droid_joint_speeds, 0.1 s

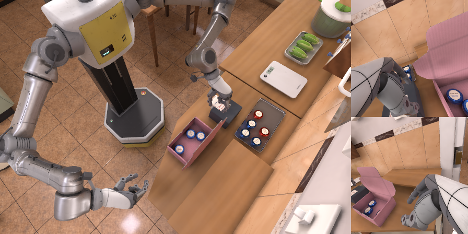R joints 28 65 -12 100 102 -60 27, 647 -338 169, -13 73 -67, 98 18 0, 16, tips 15 28 134, 17 73 135, 7 47 80, -11 43 71. L joints 74 57 -81 121 36 -70 106, 669 113 137, 14 -21 -97, -98 -16 -10, 31, tips 13 -18 134, 16 -83 135, 7 -47 80, -11 -44 71. Torso joints 738. Base. Camera 806 -311 896, -29 31 -90, 74 67 -1

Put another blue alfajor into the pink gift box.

[0.00, 0.00, 0.00, 0.00, 0.00, 0.00, -0.01, 0.84, 0.000, 0.000, 0.000, 0.000, 0.000, 0.000, 0.000, 0.000, 0.000, 0.000, 0.000, 0.000, -0.17, 0.03, 0.17, -0.25, 0.01, -0.06, 0.40, 0.70, 0.000, 0.000, 0.000, 0.000, 0.000, 0.000, 0.000, 0.000, 0.000, 0.000, 0.000, 0.000, 0.000, 0.000, 0.000, 0.00]
